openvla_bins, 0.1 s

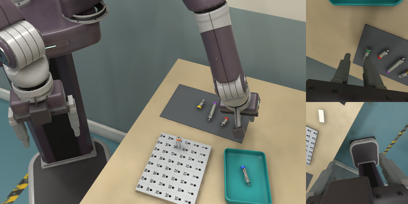R -217 67 672, 1 72 70, -96 21 -20, 94. L 262 38 901, 39 36 85, -89 -8 44, 30. Camera 722, -1 -72 -70

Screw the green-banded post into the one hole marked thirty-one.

128 128 128 128 128 128 255 128 122 136 146 120 130 82
